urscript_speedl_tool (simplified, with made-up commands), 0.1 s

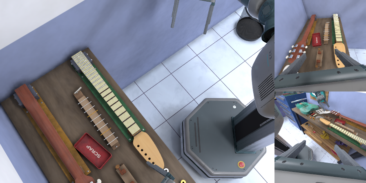R 223 1038 694, -15 67 -73, -95 9 29, 128. L 8 1146 87, -56 68 47, 65 0 76, 128. Base. Camera 1318, 0 93 36, 100 0 0

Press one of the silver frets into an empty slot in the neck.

right: speedl(in_tool([0.000, 0.000, 0.000, 0.00, 0.00, 0.00]), a=5)
right: rq_move(0)
left: speedl(in_tool([0.000, 0.000, 0.000, 0.00, 0.00, 0.00]), a=5)
left: rq_move(0)
set_base([0.000, -0.004, -0.01])
